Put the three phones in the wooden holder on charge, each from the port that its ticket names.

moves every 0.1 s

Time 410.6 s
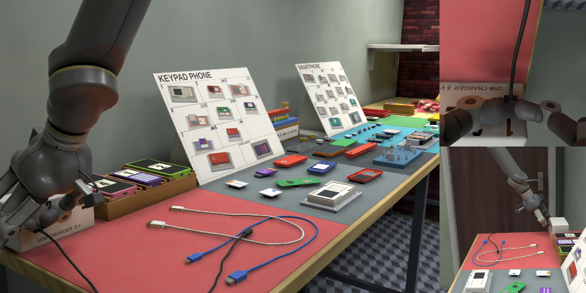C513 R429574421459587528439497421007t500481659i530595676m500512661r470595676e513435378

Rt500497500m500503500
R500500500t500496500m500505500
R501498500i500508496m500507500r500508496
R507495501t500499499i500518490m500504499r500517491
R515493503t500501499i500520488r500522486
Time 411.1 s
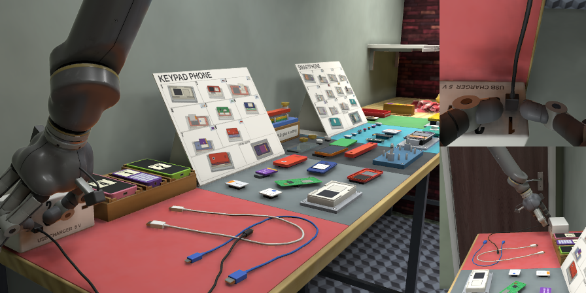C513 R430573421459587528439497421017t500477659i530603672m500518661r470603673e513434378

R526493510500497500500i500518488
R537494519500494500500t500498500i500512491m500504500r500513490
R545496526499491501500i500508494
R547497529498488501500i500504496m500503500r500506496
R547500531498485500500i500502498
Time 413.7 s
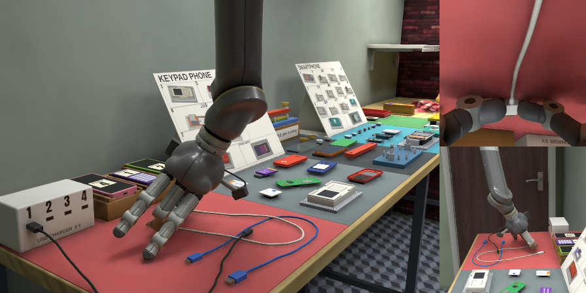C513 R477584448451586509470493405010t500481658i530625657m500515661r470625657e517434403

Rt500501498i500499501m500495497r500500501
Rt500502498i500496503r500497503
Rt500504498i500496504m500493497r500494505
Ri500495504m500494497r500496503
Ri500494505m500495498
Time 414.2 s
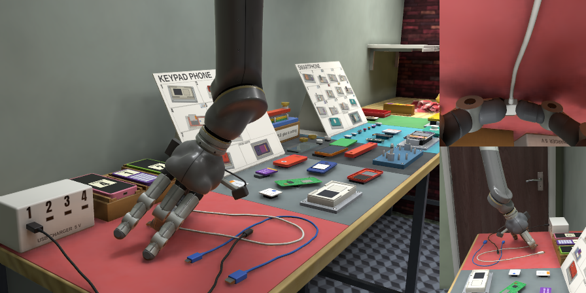C513 R477584448451586509470493405009t500481658i530623659m500513660r470616664e517434403

R500496500i500495504
R500489501i500495504r500505496
R500477501
R499467498t500504498i500497502m500493497r500504497
R490465489501503500500t500505498i500497503m500492496
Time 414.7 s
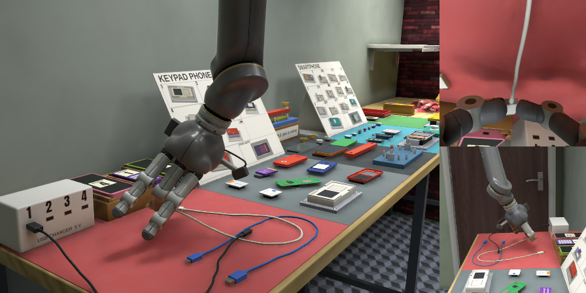C513 R476573448451586510470494405008t500482658i530617663m500514661r470619662e521426402

R479469479501506499500t500505497i500497503m500491495r500500499
R469480469501510499500
R464491464502513499500t500507496i500501499m500489494r500498501
R462498462502514499500r500494504
R461501462502514499500m500488493
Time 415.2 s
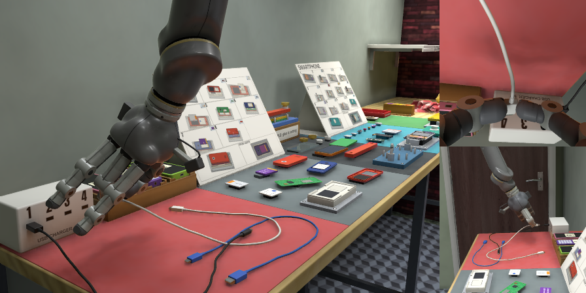C513 R458566430455587522450496414008t500482658i530614666m500514661r470615665e521419383

R462505465502511499500t500508496i500502498m500487493r500494504
R465508471502508499500
R473515484501505500500t500509495i500502498m500486492r500497503
R480519498i500503498m500485491r500497502
R487515506500501501500
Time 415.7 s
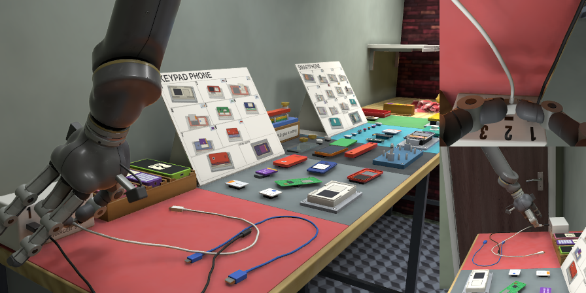C513 R444572421459587529441499420008t500482658i530611668m500513661r470610668e516429370

R491508507t500510494i500503498m500483490r500497502
R495503504
Rt500511493m500482489r500497502
hold
Rt500512493i500499501m500481488r500497501
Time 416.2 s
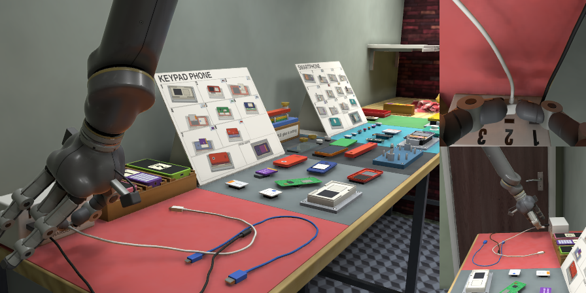C513 R441574423459586529440498420008t500482658i530614666m500513661r470605671e514432372

Ri500498501m500480488r500497501
R498499502497498502500
R495499505494497504500t500513492i500498501m500479487r500498501
R495499508494497504500t500514492i500495503m500478486r500498502
R495499507495497503500t500514491i500493504m500478485r500497502
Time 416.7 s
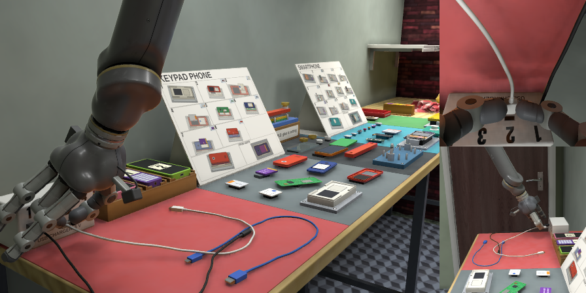C513 R439574425455586522443491418008t500482659i530610668m500513661r470602673e515431381

R495499504
R495499503t500515490i500494504m500476484r500497501
R497500502t500516490i500493503r500497501
R498500503m500475483r500497501
R497500503
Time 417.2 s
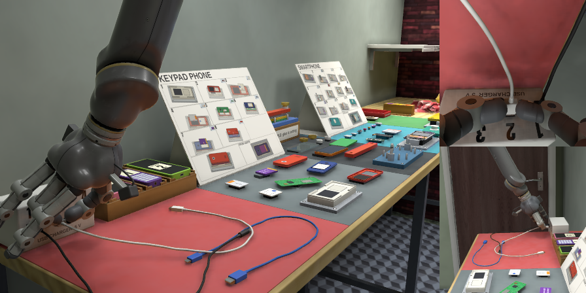C513 R437574426453586520444488418008t500482659i530599674m500513661r470597675e515431387

R497500502i500496502r500498501
hold
hold
R498499501
R497499501
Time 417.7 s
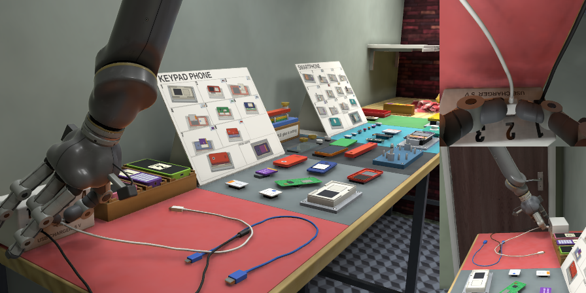C513 R437574426453586520444488418008t500482659i530595676m500513661r470595676e515431388

R497500503
R497500504
R496499503
R495499503
R495500504500500501500
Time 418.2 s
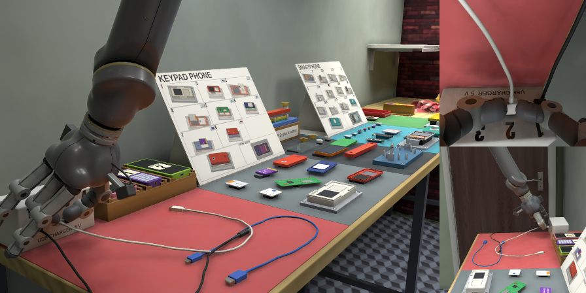C513 R436574427453586519444488418008t500482659i530595676m500513661r470595676e515431389

R495500505
hold
R496500503
hold
hold
hold
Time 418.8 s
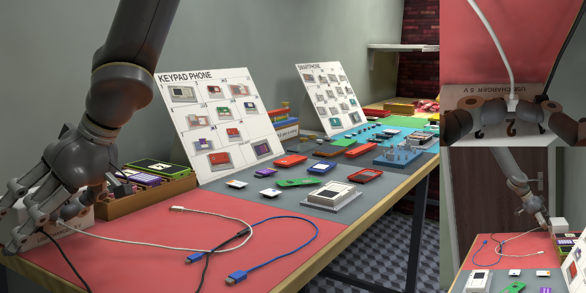C513 R435574428453586520444488418008t500482658i530595676m500513661r470595676e515431390

R499500501t500511494m500482490
R500500500t500503499m500495498
Rt500499500m500501500
Rt500497500m500503500
Rt500496500m500504500
Ri500510495m500505500r500510495
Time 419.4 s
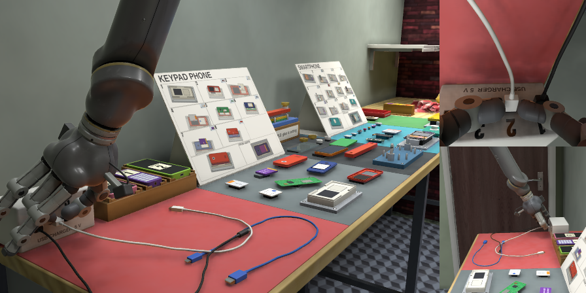C513 R435574428453586520444488418013t500479659i530595676m500516661r470596676e515431390

R503500498500501500500t500499499i500517491r500516491
R506501495500502500500i500517490m500502499r500517490
R508502494500503500500i500516489r500515490
R508503494500503500500t500505500i500515488m500495499r500515489
R505504497500502500500
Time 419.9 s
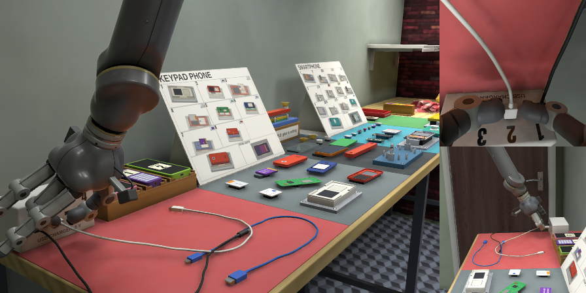C513 R438575426453586521441488420015t500480658i530619662m500518660r470618662e515431384

R502504499t500505500i500506495m500495500
R500503501500501500500t500504500m500497500
R498501502t500502498i500499501m500495497r500499501
R497500502t500502500i500500501m500499500r500501499
R496500503t500502499i500498502m500495498r500499501
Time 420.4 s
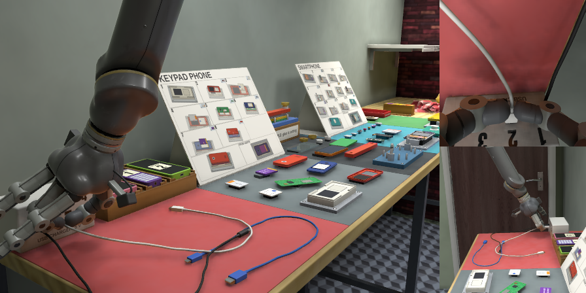C513 R438576426454586522440488421002t500485657i530625657m500511659r470624658e514433384

R494500504t500505497i500493506m500490495r500493506
R492499505t500506497i500491508m500488494
R491498506t500499502i500505496m500503502r500503498
R491498506t500499503m500504502
R492498506i500507494m500504502
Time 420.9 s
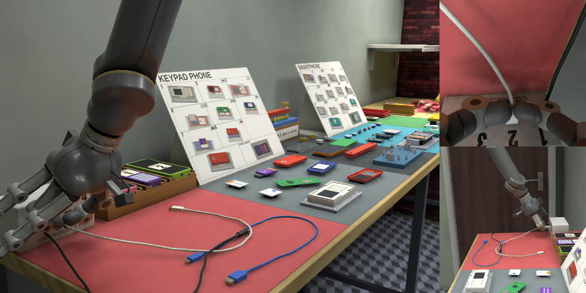C513 R437576427454586522440488421000t500487655i530623658m500511659r470623658e514433385

Rt500498504m500504502
R492498505m500503502
Rt500496505
Rt500490505m500508502
R495499502t500487505m500511502
R499500501t500486506m500511502
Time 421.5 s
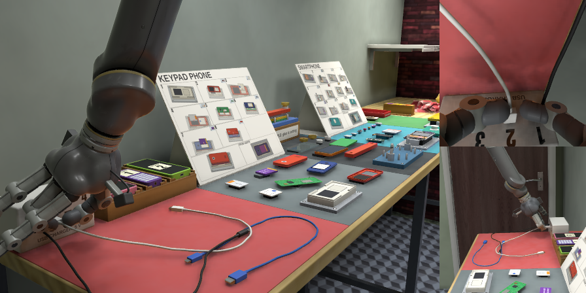C513 R436576426453586522440488421012t500483657i530625657m500519661r470624657e514433384

R501501502t500487505m500504500
R500500503t500489504m500501500
R500493500500500499500t500500499m500499499
R502484499500501500500t500505497m500498499
R510478502496507502500
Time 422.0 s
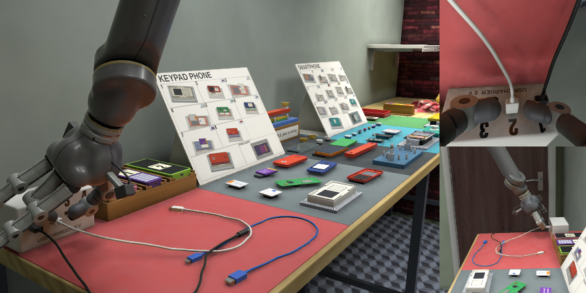C513 R438572427454586522439487422021t500476659i530625657m500521660r470624657e515430385

R517477507492515504500t500502499m500499500
R522484515489522506500t500500499
R524494519487527508500
R522499520485529509500
R518499519485529509500
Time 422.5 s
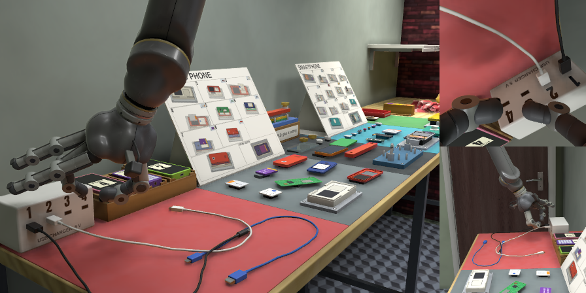C513 R449566435452584524415462464019t500477658i530625657m500520660r470624657e521421390

R517499518485529509500
R517499516484530510500
R515499515484529510500
R515500515484529510500e509496522
R515501515484529510500
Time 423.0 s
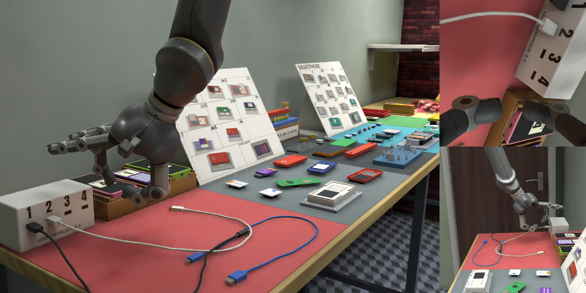C513 R458566444451583526421444527019t500477658i530625657m500520660r470624657e525418402

R515500515484528510500
R515500515484528510500
R515500515484528511500
R514500515484528511500
R515501515483528511500
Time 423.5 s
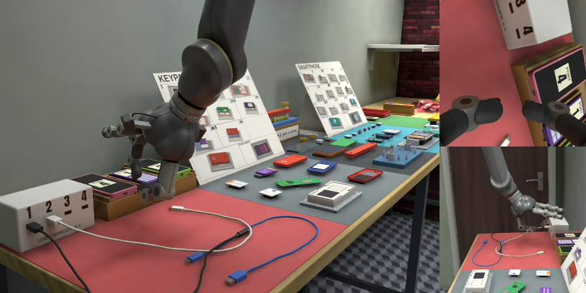C513 R466566452449581529463449577019t500477658i530625657m500520660r470624657e533417417

R516502516483528511500
R517502518484528511500
R518503518484527511500
R519505519483527512500
R521509522484525511500
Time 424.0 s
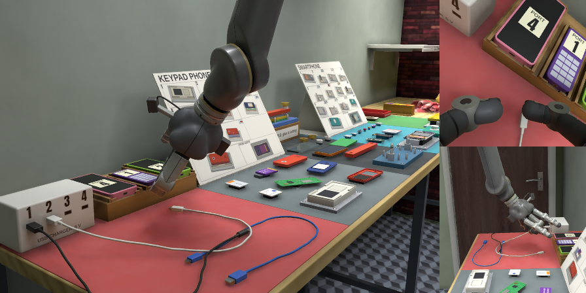C513 R475567461448579531514472595019t500477658i530625657m500520660r470624657e546420436

R523512524486521510500
R520517520491514507500
R515520515495508504500
R508518508
R504513504
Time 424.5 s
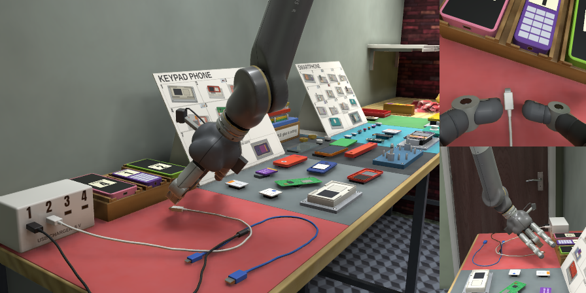C513 R484577471447579532539490592019t500477658i530625657m500520660r470624657e557430452

R501507501
hold
hold
hold
R500504500
R500509500
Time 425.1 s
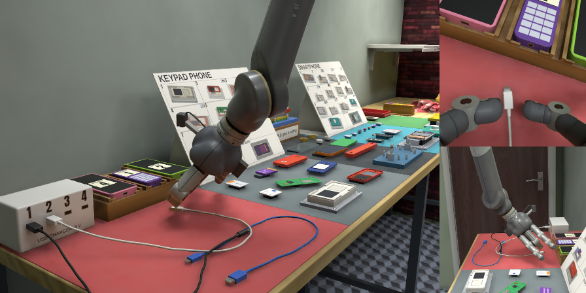C513 R484578471447578532539489592019t500477658i530625657m500520660r470624657e557432453

R500512500
R499513500t500504500m500496500
R500510500t500505500m500495500
R500506500m500495500
R500503500t500504500m500495500
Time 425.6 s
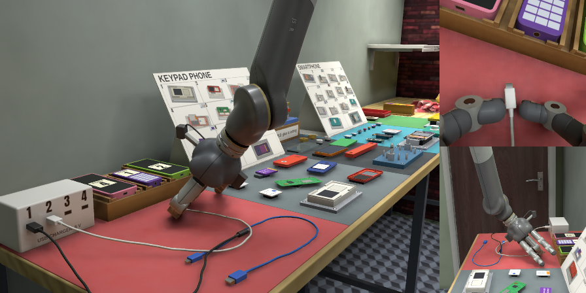C513 R484584471447578532539489592011t500481658i530625657m500516660r470624657e556438455

Rt500503500m500495500
Rt500503500m500495500
Rt500501500m500498500
Rt500502498i500499501m500495497r500498502
Ri500497502r500496504
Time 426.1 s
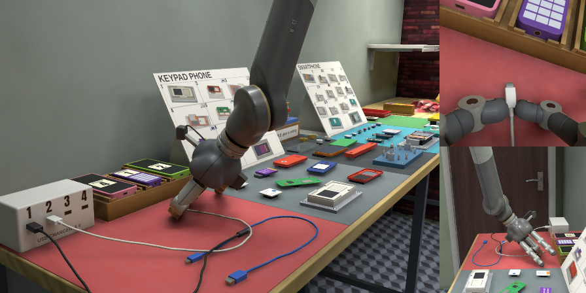C513 R484584471447578532539489592006t500483658i530625657m500512661r470624657e556438455

R500499500t500503498i500497503m500494497r500495504
R500495500t500504498i500497502r500497502
R500488500i500494505m500493497r500498502
R500477499t500505498r500500499
R500465500i500492506m500492496r500500499
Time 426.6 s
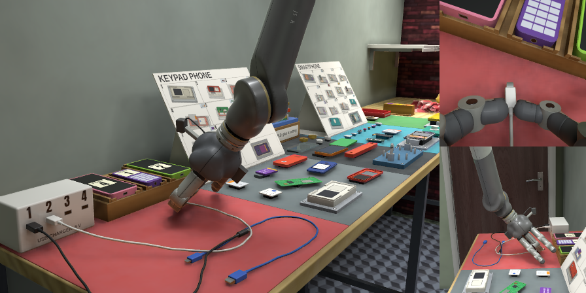C513 R484579471447578532539489592005t500483658i530617663m500511660r470616664e557433453

R501456501499502501500t500506497i500493505m500491495r500498501
R503452503498505501500t500507497i500493505m500490495r500499501
R510456513497507501500t500507496i500493504m500489494r500501499
R517467524497509501500t500508496
R524486535496511502500m500488493
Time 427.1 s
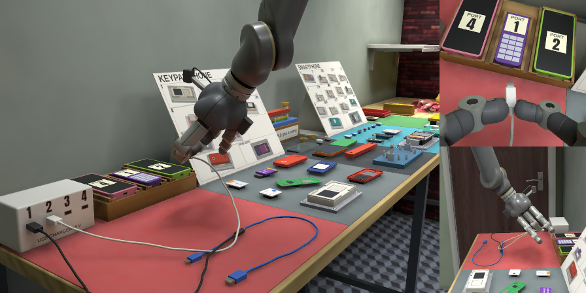C513 R488556476449579535548493587005t500483658i530606670m500512661r470612668e566413445

R525506538496511502500t500508495i500497501m500487492r500498501
R515524531497508502500i500495503m500487493r500494504
R503536520498506502500i500493504r500492505
R495535511499504501500t500509495i500493504m500486492r500492505e488532516
R493528507t500510494m500484490
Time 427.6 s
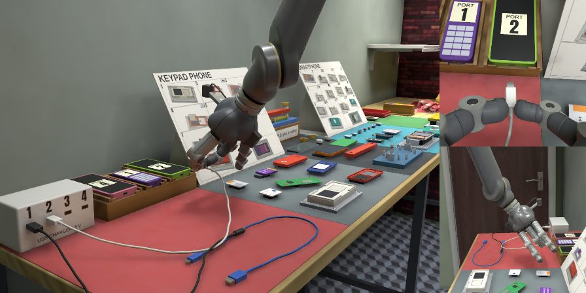C513 R495567490451579537560500580005t500483658i530600674m500512661r470606671e570425455

R493518505m500483490r500496502
R494510504t500512493m500482489r500498501
R497504502
R499501500t500509494i500498501m500486492r500497501
Rt500508495m500487493
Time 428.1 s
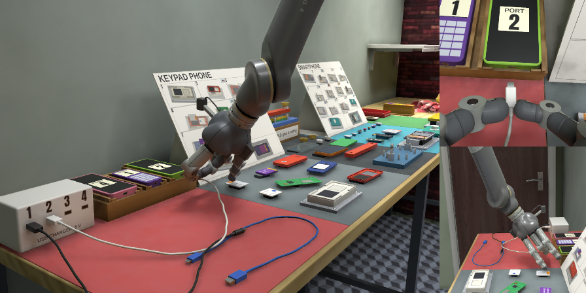C513 R492574492451579538561499580004t500483658i530597676m500512661r470600674e567430457

Rr500497501
R499500500r500496501
R497500502501501500500
R494500504502502499500
R493500505502502499500
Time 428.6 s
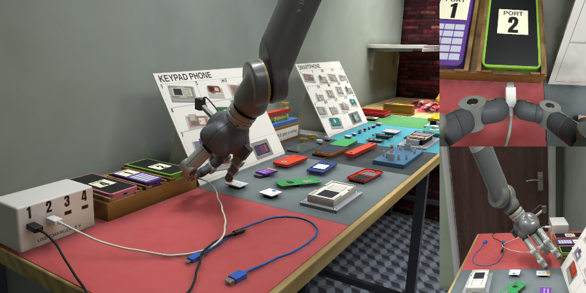C513 R490574493452579539562498579004t500483658i530595676m500512661r470594676e565430456

R493500505
R495500504501501499500
R497500503
R496500502
R497500502
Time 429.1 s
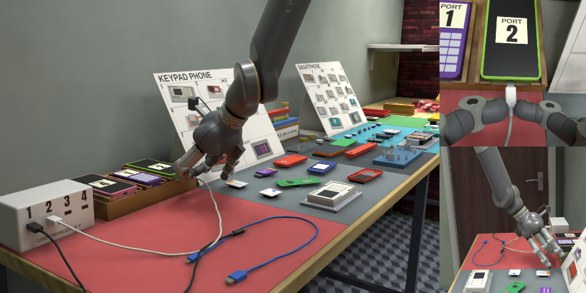C513 R488574495454579541563496578004t500483658i530595676m500512661r470594676e561431454

R498499503
R497499502
hold
R499500501t500510494i500499500m500485491
Rt500512493m500482489
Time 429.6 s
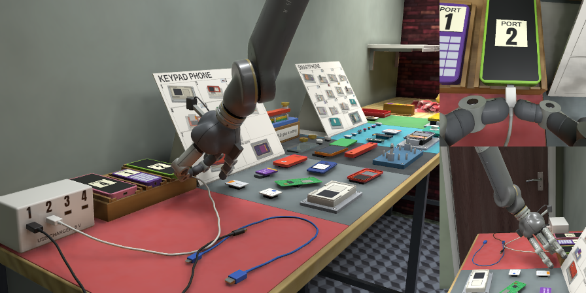C513 R487574496454579541563496578004t500484658i530595676m500512661r470594676e560431454

Rt500513492m500480488
Rt500515490m500477485
R498500501t500517489m500475483
R497500502
R496500503
R496500503
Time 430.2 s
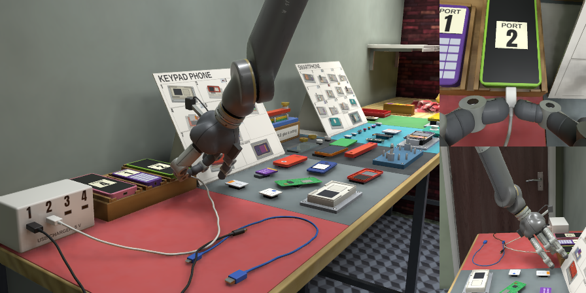C513 R486574496454579541563496578004t500484659i530594676m500512661r470594676e560431454

hold
hold
R498500502t500510494m500485491
R499500501t500501499m500498499
Rt500499500m500501500
R499500500t500497500m500503500
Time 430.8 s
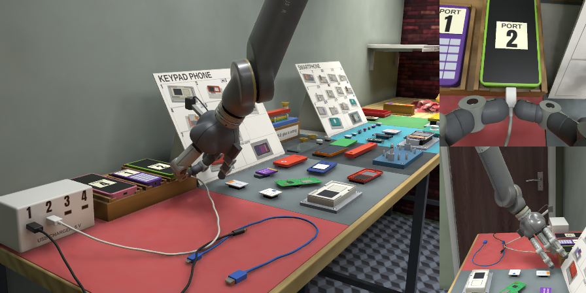C513 R486574497454579541563496578005t500483658i530594676m500512661r470594676e560431454

R500500500t500496500m500504500
R501498500t500496500i500504498m500506500r500504498
R501491499t500499500i500515492m500504500r500514493
R502485497500501500500i500517491r500522488
R507484486499506500500i500516490r500520488
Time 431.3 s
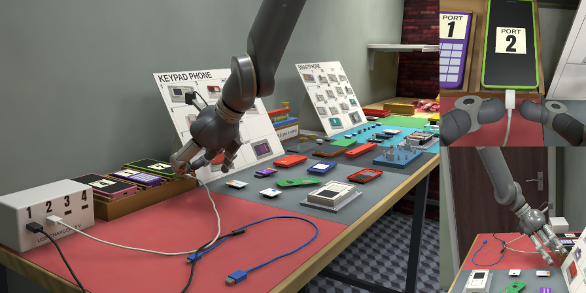C513 R486570496454578542563496577014t500480658i530607670m500518661r470608669e560428452

R513486475499512499500t500498499i500514490m500503499r500514490
R514490469499519498500i500512491r500509493
R512495468499525498500t500498500i500509493r500506495
R511499470499527498500i500505496
R509500474499526498500r500501499
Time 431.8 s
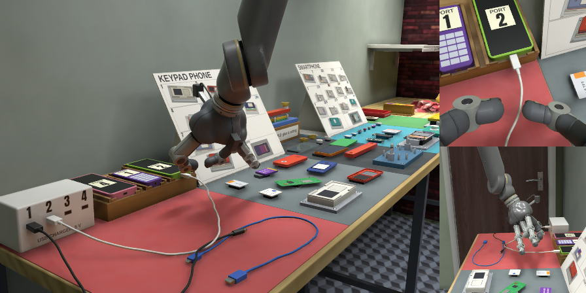C513 R493566481472580553587497550018t500478658i530623658m500520660r470623658e546418435

R508500477499525498500r500502498
R507500478499526498500
R507500479498526498500e483503480
R507501477498528498500e494507499
R509501476497531498500e495510504
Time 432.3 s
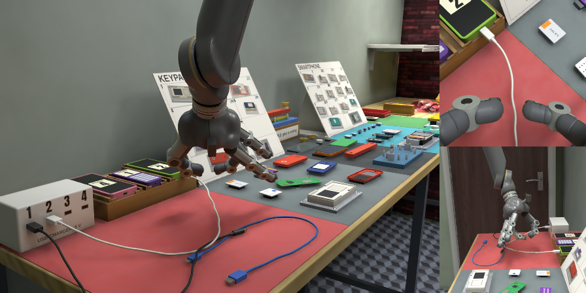C513 R498566469501582557600496503019t500478658i530624657m500520660r470623659e536418423

R509501474497532499500e492509499
R508502472497533499500e492510499
R510504470497533500500e493512502
R511505470497532500500
R513509468497530500500
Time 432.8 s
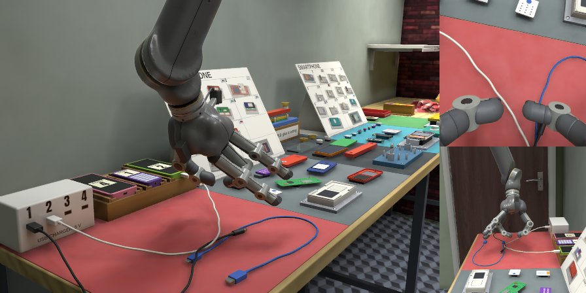C513 R503566455529585544587495451019t500478658i530624657m500520660r470623659e532423423

R512513466497526500500
R511517472498518500500
R509521480499510500500
R506519488
R502515494
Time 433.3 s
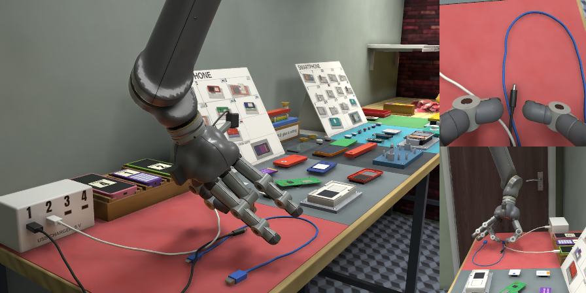C513 R509576440542586529565494424019t500478658i530624657m500520660r470623659e527429421

R500509498
hold
hold
R501502500500502500500t500502500m500499500r500502498
R502506499500503500500t500505500m500495500
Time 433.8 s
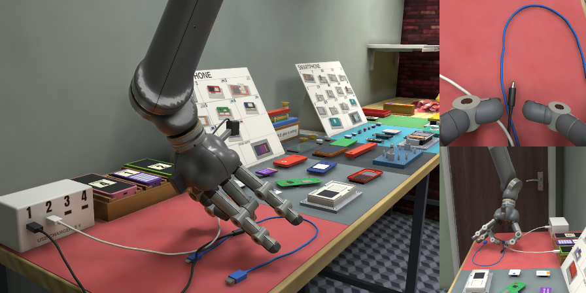C513 R510579439542586528564493424019t500478658i530624657m500520660r470623659e526431422

R501510500500503500500
R500511500500503500500t500504500m500495500
R500509500t500499500m500499500
R501506499t500503498i500498502m500494497r500501499
R502503498t500502499i500501500m500498500r500503497
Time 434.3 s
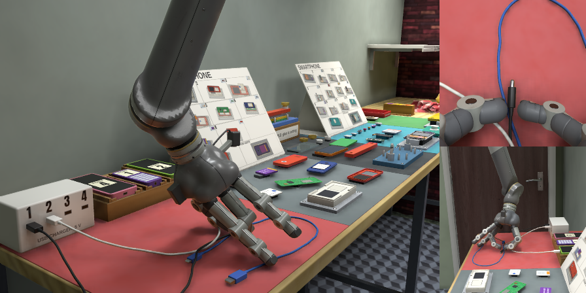C513 R510583439543586526561493421008t500482658i530624657m500514659r470622660e525436422

R503501497t500503498i500499501m500495498r500502498
R502501497t500507497i500496503m500490495r500499501
R502501497t500507496i500493506m500489494r500496503
R502502498t500507497i500493506m500491496r500494505
R501503499t500498502i500509492m500507504r500502498
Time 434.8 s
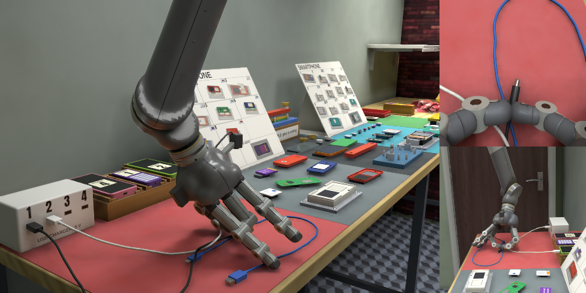C513 R511584438543586526561493421000t500488655i530616665m500506656r470619662e525435422

Ri500509492m500507504r500503497
Ri500506495r500505496
R501502500501500501500i500503497m500504503r500507494
Rt500499501i500501499m500504503r500507493
Rr500507494
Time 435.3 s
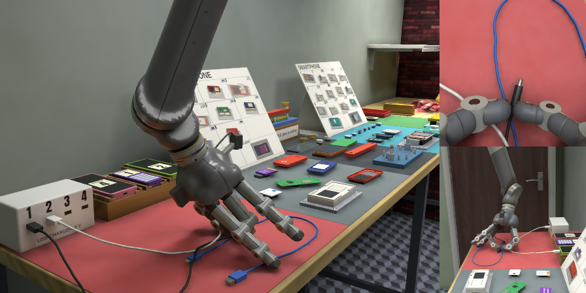C513 R511584438543587525561493421002t500486657i530623659m500511658r470623659e525436422

R501500500501503500500t500497501i500503497m500507504
R502497499500508500500t500497500r500502498
R502495499500512500500m500501500r500502498
R502497500500514500500m500499499e505503511
R501501500500512500500e506507515
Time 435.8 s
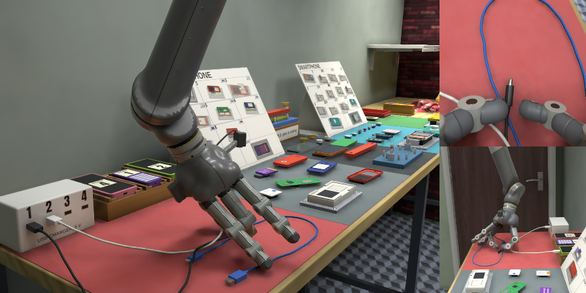C513 R512583437547586519548493413010t500483658i530622659m500516661r470623658e526436425

R501504500500507500500m500499499e505507513
R500504500i500503498m500494499r500501498e503506508
R500504499
Rm500495500
Rm500495500
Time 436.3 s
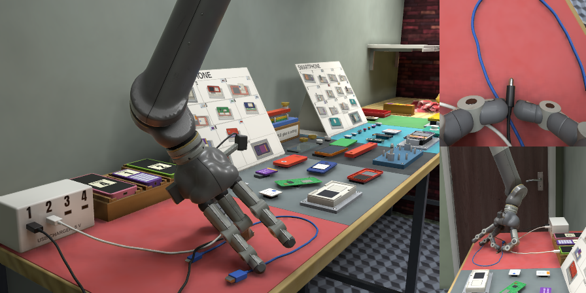C513 R512584437548586515542493410005t500483657i530624657m500511660r470622659e528439429

Rm500495500
Rm500495500
Rt500503499i500499501m500495497r500502498
Rt500509496i500494505m500486491r500499501
Rt500515492i500493506m500478484r500496504
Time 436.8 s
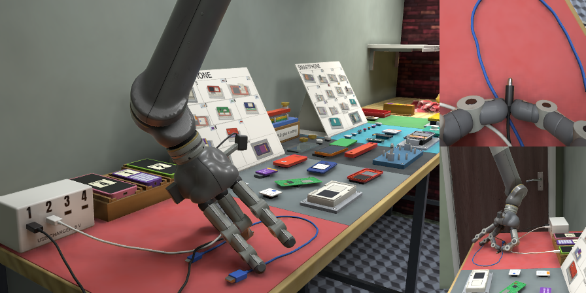C513 R512584437548587515542493410002t500482657i530624657m500508661r470622660e528439429

R501499500t500517491i500492506m500475482r500492506
R501493500i500492506r500490508
R500482501500496500500t500517490i500492506r500492506
R500470501500489500500t500516491i500492505m500476483r500492506
R495470505499480499500t500513493i500492505m500480487r500492505
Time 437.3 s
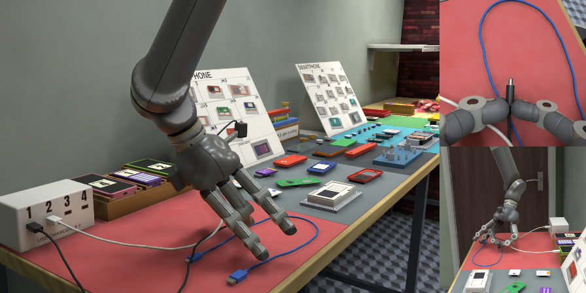C513 R512577437546587519549492413001t500484659i530610668m500508661r470612667e530432427

R488479514498472498500t500509495i500492505m500485491r500492505
R484489520497467497500t500511494i500492505m500483489r500494504
R483495521498465496500t500512493i500492504m500480487r500494503
R485497519499465497500t500514491i500493504m500478485r500497502
R486498517499465497500t500515490i500494503m500476483e506497506
